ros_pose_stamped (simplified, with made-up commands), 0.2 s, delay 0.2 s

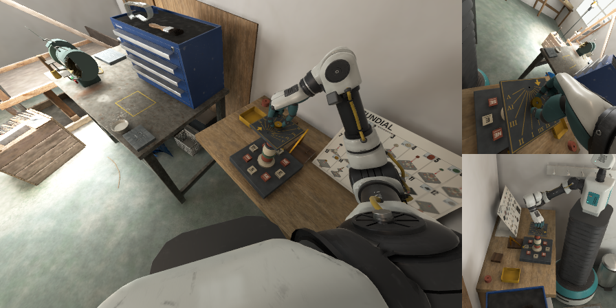R 412 -279 281, -2 -2 -100, 35 94 -2, 12, tips 14 27 125, 16 64 125, 7 45 69, -10 42 62, -21 40 56. Base. Camera 62 -23 679, 55 -14 -82, -25 -97 0
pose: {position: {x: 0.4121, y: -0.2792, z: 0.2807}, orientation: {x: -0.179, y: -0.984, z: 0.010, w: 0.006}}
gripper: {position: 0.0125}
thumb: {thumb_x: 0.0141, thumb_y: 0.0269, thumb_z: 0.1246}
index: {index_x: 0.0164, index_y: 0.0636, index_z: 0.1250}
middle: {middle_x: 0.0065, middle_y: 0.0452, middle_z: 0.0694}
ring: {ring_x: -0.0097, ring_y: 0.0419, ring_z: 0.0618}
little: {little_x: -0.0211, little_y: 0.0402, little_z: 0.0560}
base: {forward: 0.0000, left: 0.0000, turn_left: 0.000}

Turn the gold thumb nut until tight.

pose: {position: {x: 0.4121, y: -0.2794, z: 0.2809}, orientation: {x: -0.180, y: -0.984, z: 0.011, w: 0.006}}
gripper: {position: 0.0185}
thumb: {thumb_x: 0.0127, thumb_y: 0.0239, thumb_z: 0.1237}
index: {index_x: 0.0181, index_y: 0.0692, index_z: 0.1250}
middle: {middle_x: 0.0065, middle_y: 0.0451, middle_z: 0.0685}
ring: {ring_x: -0.0098, ring_y: 0.0418, ring_z: 0.0615}
little: {little_x: -0.0208, little_y: 0.0402, little_z: 0.0560}
